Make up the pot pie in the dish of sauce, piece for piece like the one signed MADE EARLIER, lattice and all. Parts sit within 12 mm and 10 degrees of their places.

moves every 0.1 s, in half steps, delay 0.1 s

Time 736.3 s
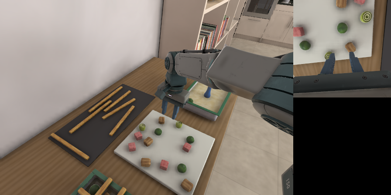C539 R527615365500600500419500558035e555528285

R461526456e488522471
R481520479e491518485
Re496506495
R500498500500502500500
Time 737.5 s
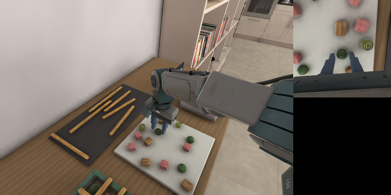C539 R521625357500600500419500559035e552534282

hold
R500500500500498500500
R500500503500498500495
hold
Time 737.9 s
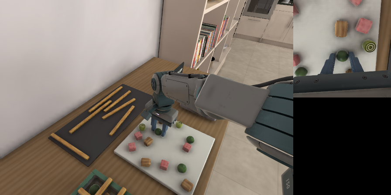C539 R521626357500600500419500558035e551534282

R500500500
hold
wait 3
R500500500500500500497
hold
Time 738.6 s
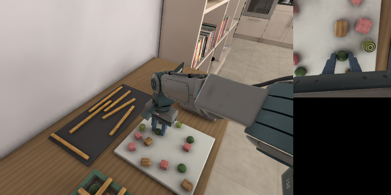C539 R521626357500600500419500558029e552534282

hold
hold
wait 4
R501474502
R507450510
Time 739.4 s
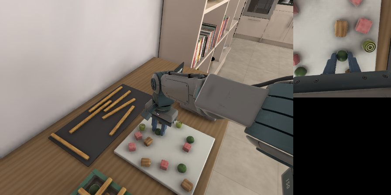C539 R521626357500600500419500558027e552533282

R528442534
R549452561e514480537
R564464580e512488551
R570474585
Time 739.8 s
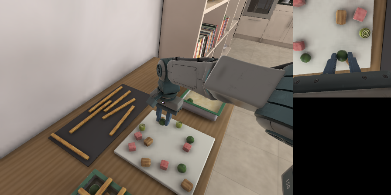C539 R528615366500600500419500558027e555528289

R571480586
R570480588
R570478588e516500571
R571478586e516506571
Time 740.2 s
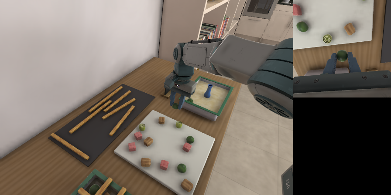C539 R543610384500600500419500558027e559527304

R571480586
R571480589
R570480588
R570480588
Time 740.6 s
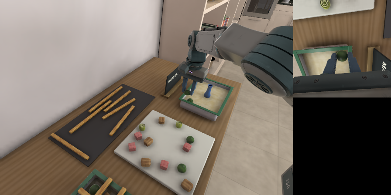C539 R558606403500600500419500558027e565528320

R571482586e535520579
R571486586
R571498586
R570512585500500500500
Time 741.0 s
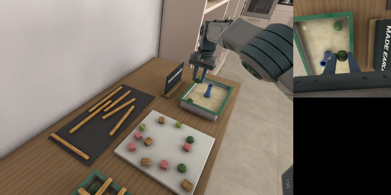C539 R573602421500600500419500558027e574532337

R566530583
R560544575
R547548557e535552556
R531544537
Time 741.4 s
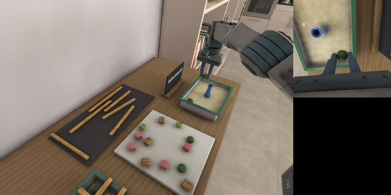C539 R587609438500600499419500558027e585543352

R513528517
hold
hold
hold
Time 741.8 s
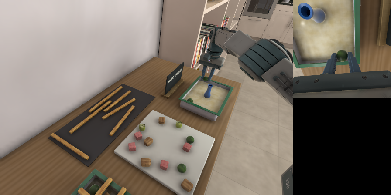C539 R590614441500600500419500558027e586545354

hold
hold
R498518501
R497536502
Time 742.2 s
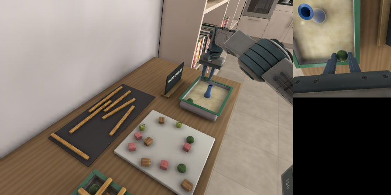C539 R590615442500600500419500558027e586546354

R498540501
R500530500
R500516500
R500508500500500500507
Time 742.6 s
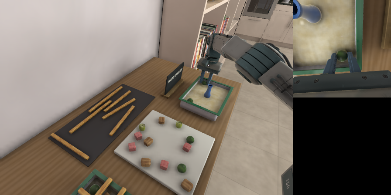C539 R590622442500600500419500558027e585549355

hold
hold
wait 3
R500476500
R499450496
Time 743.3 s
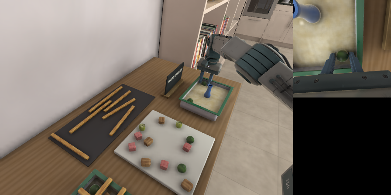C539 R590622442500600500419500558034e585548355

R493430480
R482424461500500500503e476448458
R471432436e460442438
R464448417
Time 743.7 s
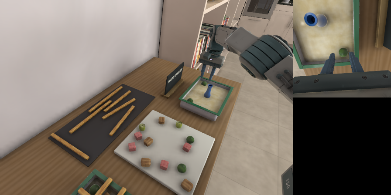C539 R587607436500600500419500558037e581538347

R461470406
R460486402
R460496402e458460409
R459502400
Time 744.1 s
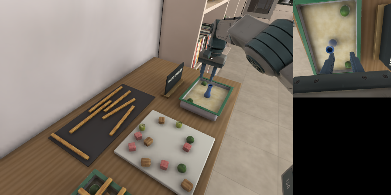C539 R579602416500600500419500558037e572526328

R457508402
R457512402
R460514402e479478413
R460516402
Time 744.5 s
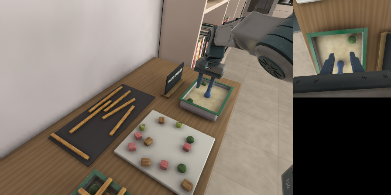C539 R570604395500600500419500558037e566519309

R457516402
R458514403
R460514402e493488415
R460514402
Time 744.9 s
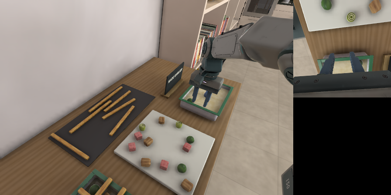C539 R561607374500600500419500558037e564516291

R457516402
R458516403
R460514402e508498418
R459514400
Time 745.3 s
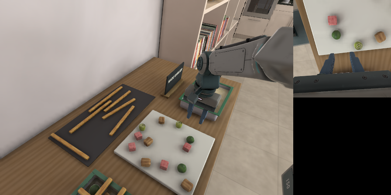C539 R552611354500600500419500558037e565514273

R457516402
R458516403
R461516404e514506426
R462516408
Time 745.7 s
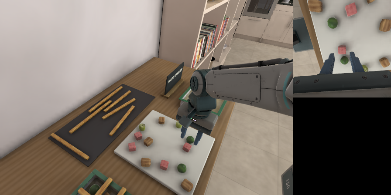C539 R543614333500600500419500558037e568515257

R471522429
R481528452500502500500
R490520477
hold
